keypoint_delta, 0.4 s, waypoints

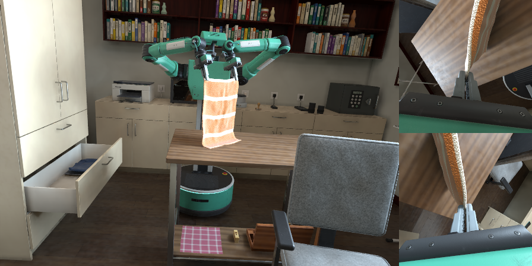R 43 85 1499, 27 92 -29, 64 -39 -66, 5. L 233 84 1681, 28 91 -29, -64 40 65, 4. Base. Camera 909, 2 26 97, 100 -6 0

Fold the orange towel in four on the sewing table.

R476537524486505516492506509 L477537523489504511484511516 B500500500
